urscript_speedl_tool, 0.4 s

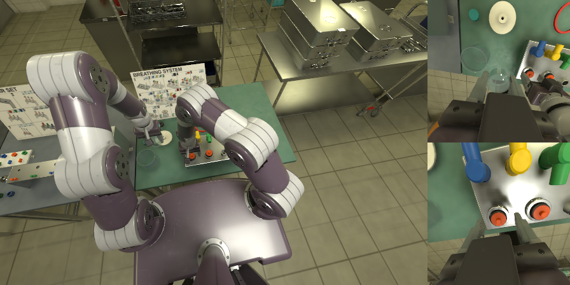R -116 797 350, -1 100 0, 98 1 19, 67. L -269 665 364, 0 100 1, 98 -1 20, 45. Base. Camera 889, 0 88 47, 100 0 0

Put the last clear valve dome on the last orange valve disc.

speedl(in_tool([0.021, 0.058, -0.069, 0.00, 0.00, 0.00]), a=5) # right
rq_move(72) # right
speedl(in_tool([0.000, 0.000, 0.000, 0.00, 0.00, 0.00]), a=5) # left
rq_move(158) # left
set_base([0.000, 0.000, 0.000])
